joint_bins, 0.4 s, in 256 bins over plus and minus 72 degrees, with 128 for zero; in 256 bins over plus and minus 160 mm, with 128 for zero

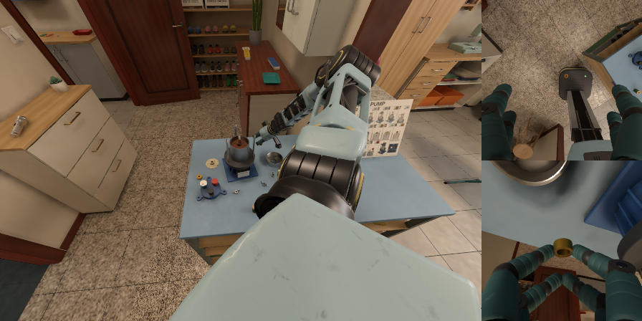R joints -16 107 -47 86 43 7 -14, 366 -656 111, 53 -18 -83, 33 94 1, 17, tips 19 -15 130, 19 18 131, -19 7 128, -19 -6 128. L joints 153 30 -128 82 -40 100 -51, 441 181 560, 0 0 -100, 0 -100 0, 112, tips 19 66 131, 19 -66 131, -19 -66 131, -19 66 131. Torso joints 802. Base. Head -57 50. Camera 95 -67 698, 35 -54 -77, -83 -55 0

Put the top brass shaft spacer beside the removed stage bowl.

87 105 183 111 54 133 176 4 128 128 128 128 128 128 128 128 128 128 128 128 128 127 128 126 128 130 127 255 128 128 128 128 128 128 128 128 128 128 128 128 124 128 128 128 128 128
